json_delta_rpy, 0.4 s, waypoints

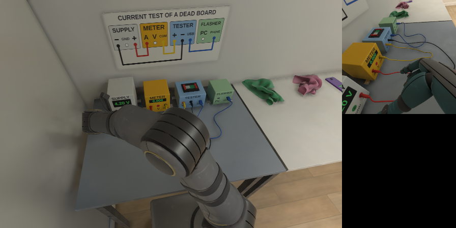R 487 233 176, 75 15 -64, -10 -93 -34, 61, tips 13 -11 103, 13 89 104, 5 36 63. Base. Camera 16 145 699, 65 -12 -75, -18 -98 0

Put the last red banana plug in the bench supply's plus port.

{"done": true}
